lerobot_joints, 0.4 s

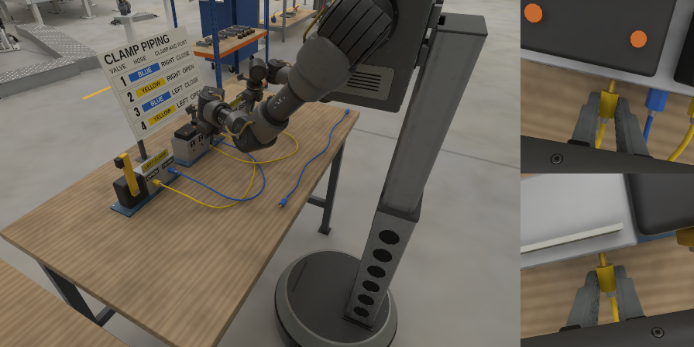R joints 22 2 5 79 -36 -88 32, 582 -263 907, 22 -1 -98, -3 -100 0, 18. L joints 33 -5 -26 63 -40 -82 64, 590 49 907, 21 0 -98, -3 -100 0, 18. Torso joints 940. Base. Camera -57 881 1572, 36 -70 -61, -89 -45 0
{"right_j1.pos": 21.7, "right_j2.pos": 2.3, "right_j3.pos": 5.2, "right_j4.pos": 79.2, "right_j5.pos": -36.3, "right_j6.pos": -88.2, "right_j7.pos": 32.5, "right_grip.pos": 16, "left_j1.pos": 33.3, "left_j2.pos": -4.8, "left_j3.pos": -25.9, "left_j4.pos": 62.6, "left_j5.pos": -40.1, "left_j6.pos": -81.8, "left_j7.pos": 63.9, "left_grip.pos": 16, "t1.pos": 939.6, "forward.pos": 0.0, "left.pos": 0.0, "turn_left.pos": 0.0}

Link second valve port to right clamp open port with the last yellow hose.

{"right_j1.pos": 23.4, "right_j2.pos": 2.9, "right_j3.pos": 4.2, "right_j4.pos": 76.5, "right_j5.pos": -35.5, "right_j6.pos": -87.0, "right_j7.pos": 32.5, "right_grip.pos": 0, "left_j1.pos": 35.1, "left_j2.pos": -5.0, "left_j3.pos": -26.4, "left_j4.pos": 59.7, "left_j5.pos": -39.1, "left_j6.pos": -80.3, "left_j7.pos": 63.1, "left_grip.pos": 0, "t1.pos": 939.6, "forward.pos": -0.1, "left.pos": 0.0, "turn_left.pos": 0.0}
